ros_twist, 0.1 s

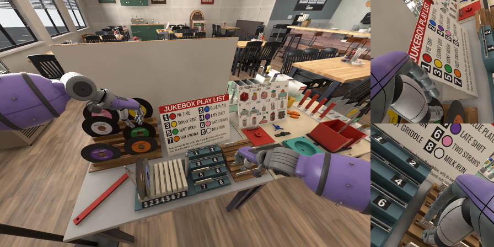R 464 -213 112, 1 1 -100, 93 36 1, 14, tips 15 33 124, 21 61 126, 4 61 126, -13 62 121. L 502 257 290, 0 -1 -100, -76 65 -1, 15, tips 15 -32 124, 21 -62 126, 4 -62 125, -13 -62 122. Base. Head 6 42. Camera 142 9 639, 73 8 -67, 11 -99 0

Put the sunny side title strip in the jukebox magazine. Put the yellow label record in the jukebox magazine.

right_twist: {linear: {x: 0.008, y: -0.126, z: -0.138}, angular: {x: 0.00, y: 0.00, z: 0.00}}
right_gripper: {position: 0.014}
right_thumb: {thumb_x: 0.000, thumb_y: 0.000, thumb_z: 0.000}
right_index: {index_x: 0.000, index_y: 0.000, index_z: 0.000}
right_middle: {middle_x: 0.000, middle_y: 0.000, middle_z: 0.000}
right_ring: {ring_x: 0.000, ring_y: 0.000, ring_z: 0.000}
left_twist: {linear: {x: 0.242, y: 0.111, z: 0.042}, angular: {x: 0.01, y: 0.01, z: 1.12}}
left_gripper: {position: 0.015}
left_thumb: {thumb_x: 0.000, thumb_y: 0.000, thumb_z: 0.000}
left_index: {index_x: 0.000, index_y: 0.000, index_z: 0.000}
left_middle: {middle_x: 0.000, middle_y: 0.000, middle_z: 0.000}
left_ring: {ring_x: 0.000, ring_y: 0.000, ring_z: 0.000}
cmd_vel: {linear: {x: 0.000, y: 0.000}, angular: {z: 0.00}}
head: {pan: 0.00, tilt: 0.00}
